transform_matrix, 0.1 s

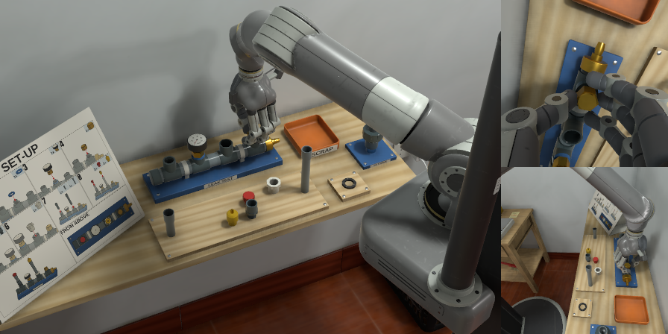R 696 -32 85, 0 0 -100, -100 2 0, 23, tips 0 -21 176, 30 10 175, 0 26 179, -30 10 175. Base. Camera -484 941 1395, 56 -46 -68, -64 -77 -1
matrix: -0.019 -1.000 -0.005 0.696 -1.000 0.019 -0.005 -0.032 0.005 0.005 -1.000 0.085; gripper: 0.023; thumb: 0.000 -0.021 0.176; index: 0.030 0.010 0.175; middle: 0.000 0.026 0.179; ring: -0.030 0.010 0.175
base: 0.000 0.000 0.000

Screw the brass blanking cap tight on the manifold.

matrix: -0.001 -1.000 0.001 0.693 -1.000 0.001 0.002 -0.033 -0.002 -0.001 -1.000 0.085; gripper: 0.024; thumb: 0.000 -0.022 0.176; index: 0.030 0.011 0.175; middle: 0.000 0.027 0.179; ring: -0.030 0.011 0.175
